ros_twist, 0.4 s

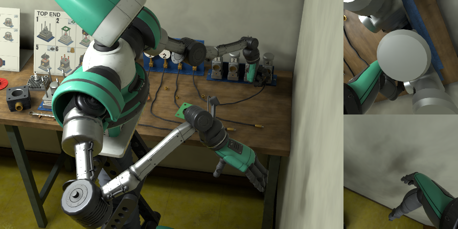R 445 -278 422, 0 0 -100, 100 0 0, 96, tips 15 -12 123, 21 106 124, 4 106 125, -13 107 122, -28 104 102. L 456 652 49, 80 8 -60, 57 21 79, 0, tips 16 -40 107, 19 -55 108, 7 -45 63, -10 -43 56, -22 -42 51. Base. Camera 524 -1169 1382, -21 74 -64, 97 24 -4

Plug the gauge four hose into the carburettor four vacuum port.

right_twist: {linear: {x: 0.000, y: 0.000, z: 0.000}, angular: {x: 0.00, y: 0.00, z: 0.00}}
right_gripper: {position: 0.096}
right_thumb: {thumb_x: 0.000, thumb_y: 0.000, thumb_z: 0.000}
right_index: {index_x: 0.000, index_y: 0.000, index_z: 0.000}
right_middle: {middle_x: 0.000, middle_y: 0.000, middle_z: 0.000}
right_ring: {ring_x: 0.000, ring_y: 0.000, ring_z: 0.000}
right_little: {little_x: 0.000, little_y: 0.000, little_z: 0.000}
left_twist: {linear: {x: 0.009, y: -0.003, z: -0.008}, angular: {x: 0.00, y: 0.00, z: 0.00}}
left_gripper: {position: 0.000}
left_thumb: {thumb_x: -0.006, thumb_y: 0.033, thumb_z: 0.023}
left_index: {index_x: -0.008, index_y: -0.033, index_z: 0.022}
left_middle: {middle_x: 0.000, middle_y: 0.001, middle_z: 0.011}
left_ring: {ring_x: 0.000, ring_y: 0.004, ring_z: 0.011}
left_little: {little_x: -0.001, little_y: 0.002, little_z: 0.005}
cmd_vel: {linear: {x: 0.000, y: -0.001}, angular: {z: -0.001}}
